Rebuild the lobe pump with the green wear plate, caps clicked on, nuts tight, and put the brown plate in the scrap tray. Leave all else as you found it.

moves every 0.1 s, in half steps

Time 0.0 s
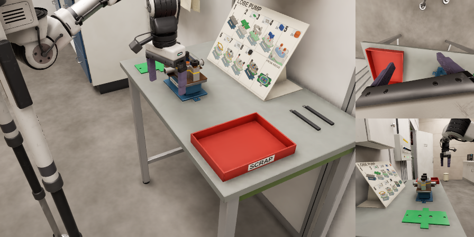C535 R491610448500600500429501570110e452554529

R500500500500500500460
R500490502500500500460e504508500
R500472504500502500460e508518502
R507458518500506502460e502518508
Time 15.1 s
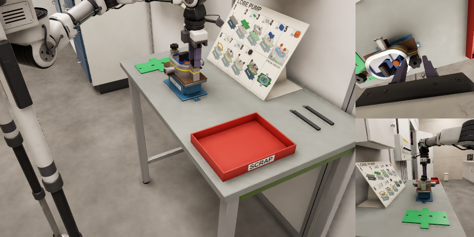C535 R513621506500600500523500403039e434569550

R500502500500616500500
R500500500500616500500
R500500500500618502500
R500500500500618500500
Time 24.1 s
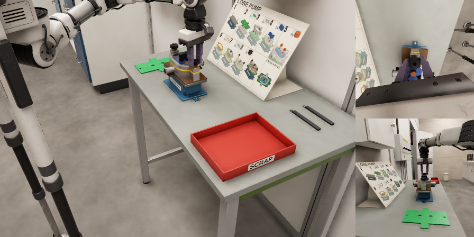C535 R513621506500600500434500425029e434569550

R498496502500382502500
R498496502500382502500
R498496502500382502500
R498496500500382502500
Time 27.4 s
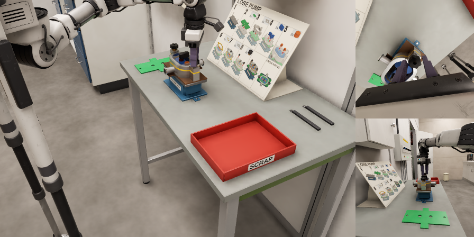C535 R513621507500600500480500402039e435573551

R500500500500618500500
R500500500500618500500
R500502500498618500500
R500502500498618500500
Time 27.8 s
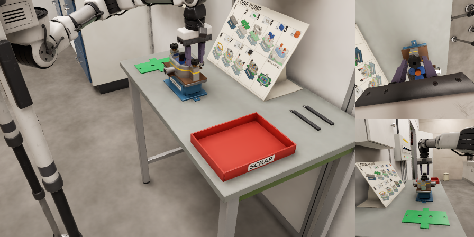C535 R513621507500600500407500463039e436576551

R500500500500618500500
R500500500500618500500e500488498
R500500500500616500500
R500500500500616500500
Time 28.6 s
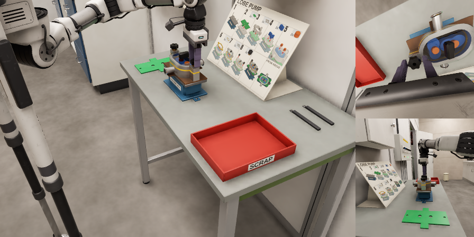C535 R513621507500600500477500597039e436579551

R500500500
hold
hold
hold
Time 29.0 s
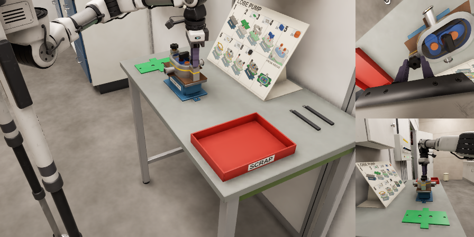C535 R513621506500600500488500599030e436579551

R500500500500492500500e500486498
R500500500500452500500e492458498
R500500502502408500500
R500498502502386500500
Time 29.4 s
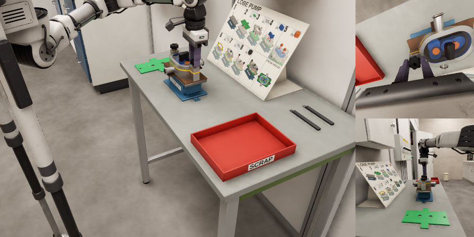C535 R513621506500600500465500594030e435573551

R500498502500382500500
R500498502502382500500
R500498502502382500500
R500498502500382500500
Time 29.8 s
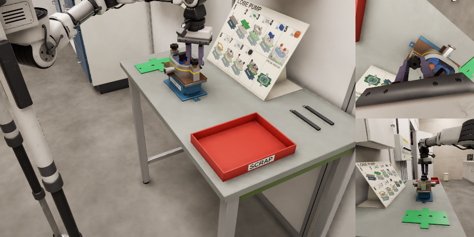C535 R513621506500600500403500523030e434569550

R500498502500382502500e498482496
R500498502502382502500e500492498
R500498502502382502500
R498496502500382500500
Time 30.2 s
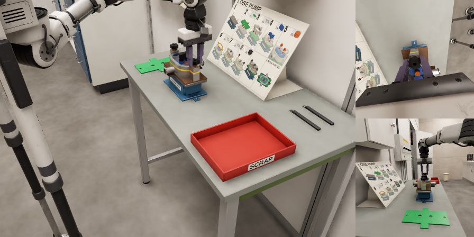C535 R513621506500600500420500440030e434566550

R498496502500382500500
R498496502500382502500
R498496502500382502500
R498496502500382502500e498484494
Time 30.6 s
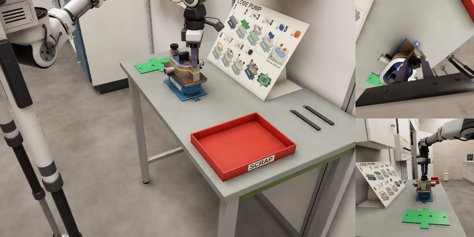C535 R513621506500600500494500400029e433560548

R498496500500382502500e500498498
R498496500500382502500e502510502
R498494500500384502500
R498494500500384500500e502502500
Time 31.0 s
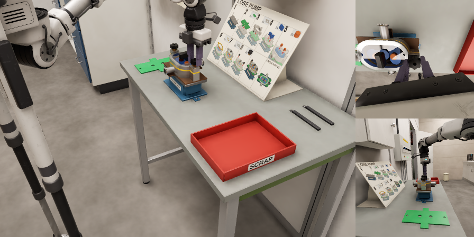C535 R513621507500600500573500431030e433560548

R498494500500382500500e502506502
R498494500500382502500
R498494500500382502500e502498498
R500496500500382500500e502504500
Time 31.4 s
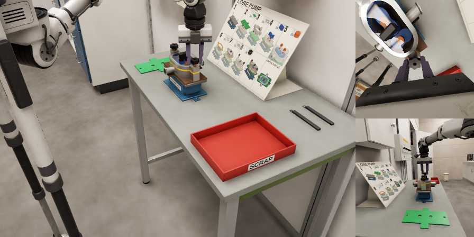C535 R513620507500600500600500500029e433560548

R500502500500390500500
R500500500502430500500
R500498500
hold
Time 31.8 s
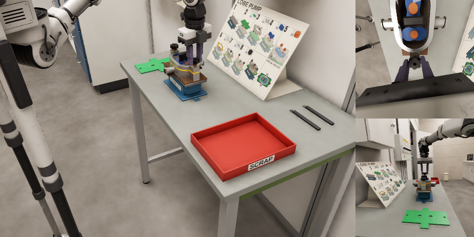C535 R513620506500600501580500560029e433558547

hold
R500488500
R500476500
R504466502
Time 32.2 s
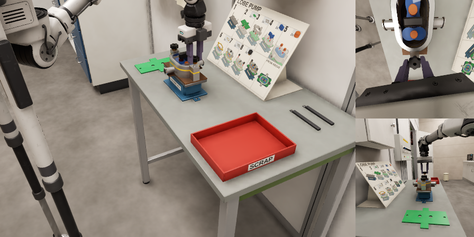C535 R513618507500600501580500560029e432557547

R512468507
R529492516
R546522529
R562546538
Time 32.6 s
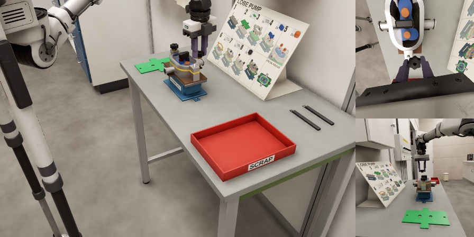C535 R519616510500600500580500560029e436557545

R571560544
R575566547500500498500
R575566547
R575568545
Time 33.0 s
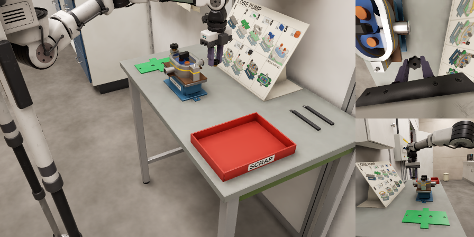C535 R534630520499600500580501560029e447567541

R572572542
R554582533
R535586522
R517572511
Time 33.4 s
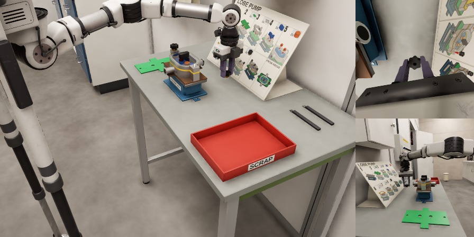C535 R545645526499600500580501560029e456579534

R506552504500500498500
R502534502
R500524500
hold
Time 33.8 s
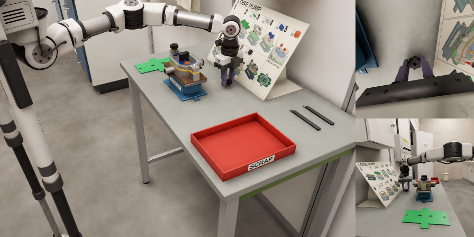C535 R546656527500600500580500560029e457584534

R500504500
hold
hold
R500502500
R500504500
hold
R500506500
hold
hold
R500506500500500500514
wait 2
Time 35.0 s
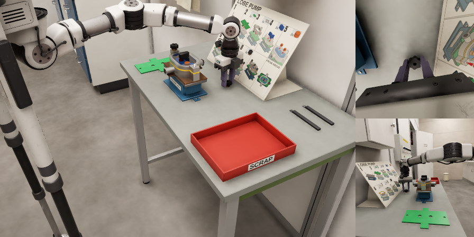C535 R546656527500600500580500560029e457584534

hold
hold
hold
hold
hold
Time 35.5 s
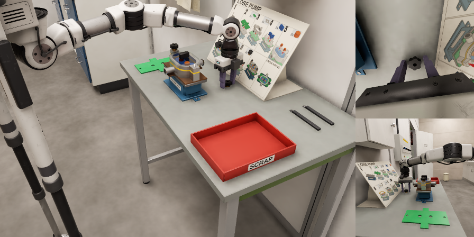C535 R546657527500600500580500560043e457584534

R500482500
R498460500
R496432502500508500500
R492414502500522500500
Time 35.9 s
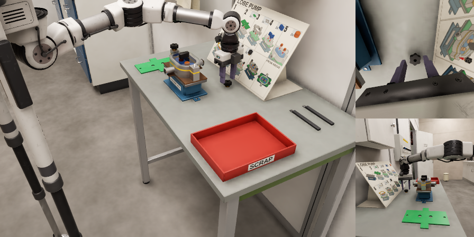C535 R546649527500600500582500558043e456580535

R482414505500550500500
R471430508500578502500
R463452514500598502500
R461470514500606500500
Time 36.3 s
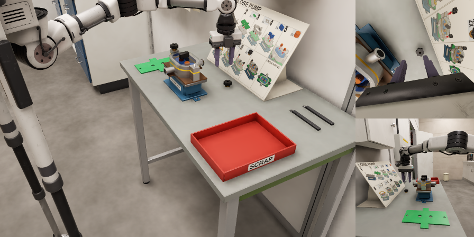C535 R542634529500600500598500519044e451573539

R459480514500610500500
R459480514500612500500
R459480514500612500500
R459480516500612502500
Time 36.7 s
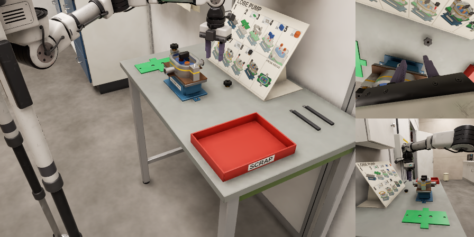C535 R532629532500600500575500433044e442571545

R459482516500612502500
R461480514500610500500
R459480514500610500500
R459480514500612502500
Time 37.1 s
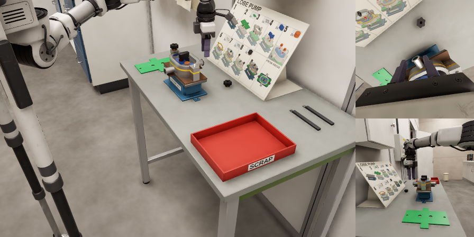C535 R524625535500600500512500401044e434570551

R459482514500612502500
R459482514500612502500
R459480516498612500500
R461480516498610500500
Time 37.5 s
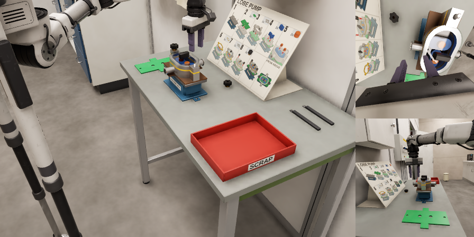C535 R515621538500600501435500424044e426571555

R459480514500610502500
R459480514500612502500
R459480514500612500500
R461480514500612500500e461494512
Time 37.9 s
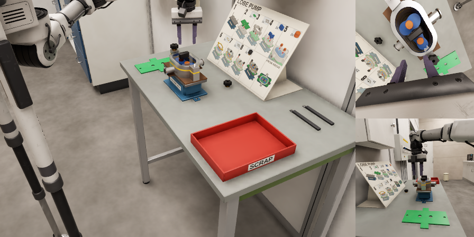C535 R507616541500600500400500497044e418572558

R461480516500612502500e461482508
R461480514500610502500
R463482512500598500500e464478504
R469488510500584500500e466476502
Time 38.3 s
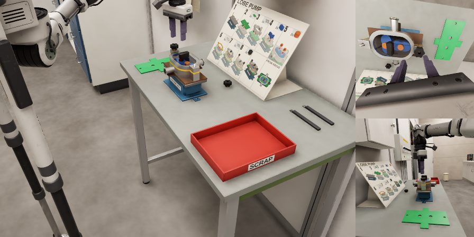C535 R498612544500600500429500570044e410568560

R480500507500556500500
R490514503500530502500
R496514502500512502500
R500506500
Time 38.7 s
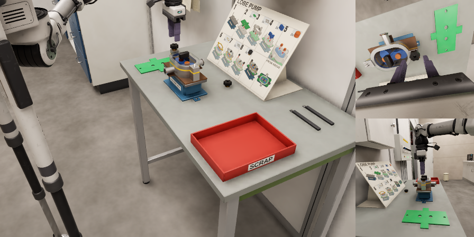C535 R495613545500600500459500591043e407568560

hold
hold
hold
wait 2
R498508500500514500500
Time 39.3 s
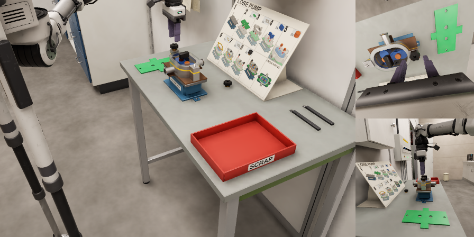C535 R495613545500600500460500591043e407568560

R498518500500526500500
R498532500500532500500
R500538502500530500500
R500536502500518500500
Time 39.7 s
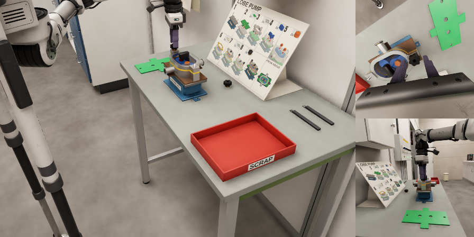C535 R494620545500600500480500598043e407572561

R500528500
R500516500
hold
hold
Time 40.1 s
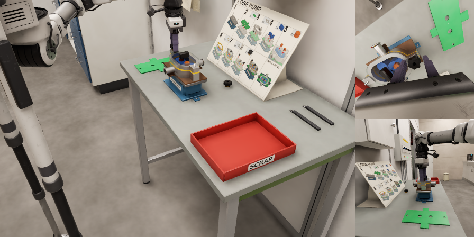C535 R494623545500600500481500598043e407574562

R500500500500500498460
R500500500500500500460
R500500500498500500460
hold
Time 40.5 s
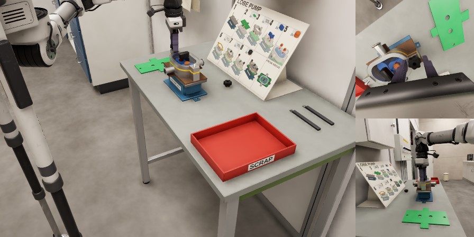C535 R494623545500600500481500598041e406574562

R500500500500500500460
hold
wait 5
R500498502502454500500
R500498502502406500500
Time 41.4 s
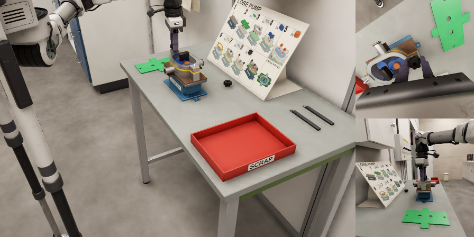C535 R494623545500600499469501595029e406574562

R500498502502388500500
R500498500502386500500
R500498500502386502500
R500498500500386502500
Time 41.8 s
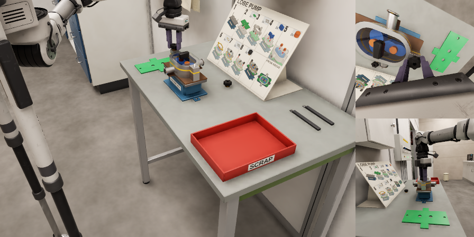C535 R494623545500600500413501550029e406570561

R500498500500386502500
R500498500500386502500
R500496500500386502500
R500496500500386502500
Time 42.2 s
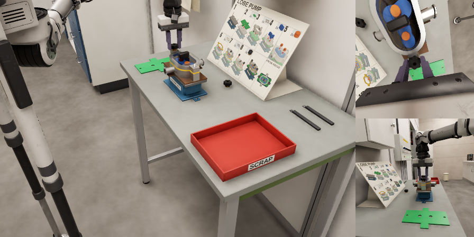C535 R494623545501600500409500459029e405565560

R500496500500386502500
R502496500500386502500
R502496500500386502500e502478492
R502496500500388500500e502502500
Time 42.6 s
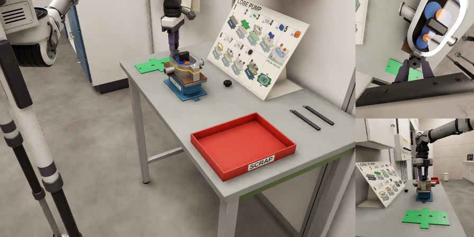C535 R494622545500600500470500404029e405560558

R502496500500388500500
R502496502500386500500e502494498
R502494502500386500500e502506502
R502494502500386500500
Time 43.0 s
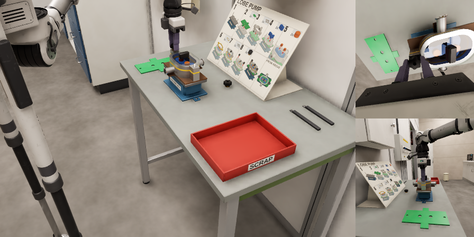C535 R494622545500600500551500414029e405560559

R502494502500386500500e502496498
R502494502500386500500e502506502
R502494502500386500500
R502494502500386500500e502496498
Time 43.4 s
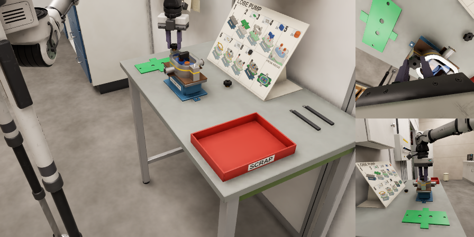C535 R494622545500600500598500481029e405560558

R500494502500386500500e500506502
R500494502500386500500
R500492502500386500500
R500492502500394500500
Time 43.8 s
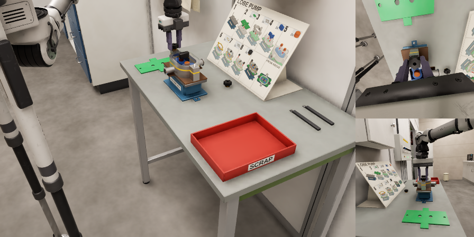C535 R494622545500600500579500561029e405558558

R500492502500432500500
hold
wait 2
R500492502500500500510
hold
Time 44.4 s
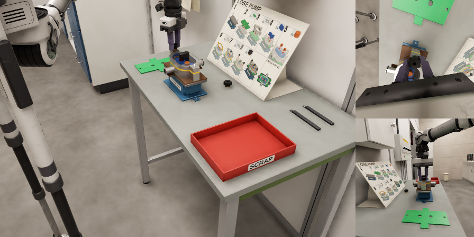C535 R494622545500600500558500582029e405555557

hold
hold
hold
hold
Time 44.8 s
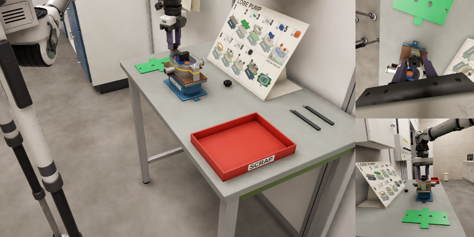C535 R494621545500600500558500582039e405555557

R500502500500526500500
R500502500500574500500
R500502500500606500500e501534512
R500502500500616500500
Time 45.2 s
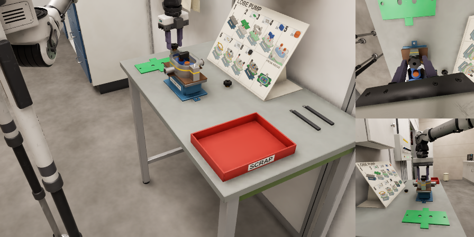C535 R494622545500600500588500548039e405559558

R500500500500618500500
R500500498500618500500
R500500500500618500500
R500500500500618500500
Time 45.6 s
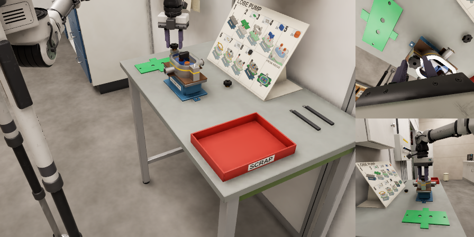C535 R494622545500600500593500463039e405565560

R498502500500618500500
R500502498500618500500
R500500500500616500500
R500500500500616500500
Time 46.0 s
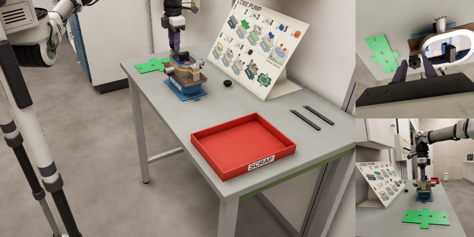C535 R494622545500600500542500409039e406570561

R500500500500618500500
R500500500500618500500
R500502500500618500500
R500502500500618500500
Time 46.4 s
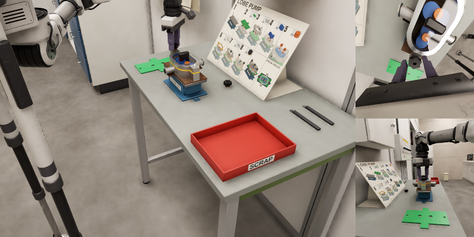C535 R494622545500600500448500415039e406574562

R500500500500618500500
R500500500500618500500
R500500500500618500500
R500500500500616500500
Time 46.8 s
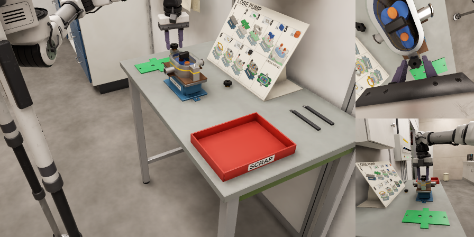C535 R494622545500600500401500485039e407577562

R500502500500616500500e502502500
R500502500500618502500e500486498
R498500500500618502500
R500500500500618500500
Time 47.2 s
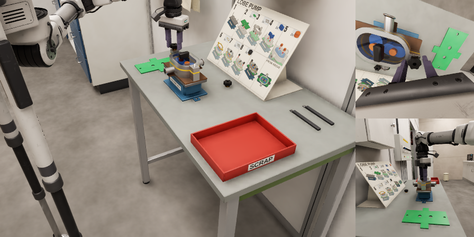C535 R494622545500600500425500566039e407576562

R500500500500592500460
R500500500500546500500
hold
hold
